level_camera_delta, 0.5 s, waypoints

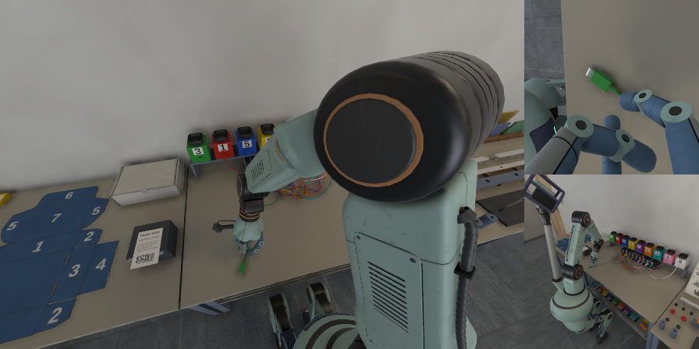R -54 593 185, -12 91 -39, 26 41 87, 26, tips 0 28 102, 15 9 146, -15 9 146. Base. Camera 644, 0 75 66, 100 0 0

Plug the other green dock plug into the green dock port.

R493535481499497500499t500500500i500500500m499500500
